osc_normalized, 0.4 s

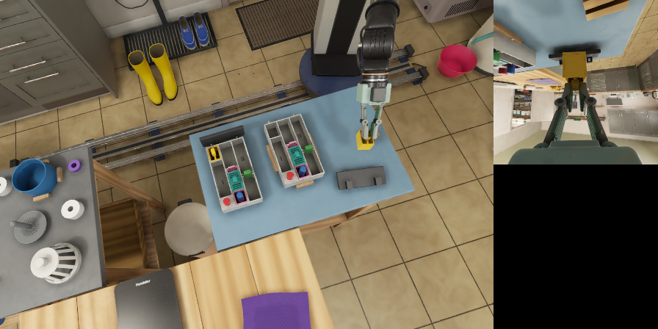R 806 -95 127, 77 5 -63, -6 100 0, 10. Base. Camera 1183 -360 882, -34 -9 -94, -7 100 -7

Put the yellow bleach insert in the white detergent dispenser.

[-0.092, -0.537, 0.045, 0.005, 0.005, 0.127, 0.99, 0.000, 0.000, 0.000]
